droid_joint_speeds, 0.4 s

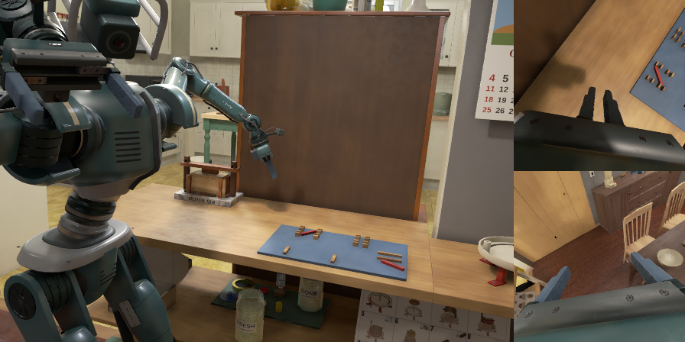R joints 72 107 -20 141 -97 88 61, 325 -408 1271, 80 -34 -50, -41 -91 -2, 110. L joints 46 125 -83 101 -64 30 -9, 232 672 959, 40 18 -90, 40 -92 -1, 16. Torso joints 414. Base. Camera 686 -831 1324, -32 92 -22, 94 34 5

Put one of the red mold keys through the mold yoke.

[0.00, 0.00, 0.00, 0.01, 0.00, 0.00, 0.00, 0.00, -1.08, -0.21, 0.79, 0.30, -1.32, -0.36, 2.22, 0.85, 0.001, 0.000, 0.000, 0.000]
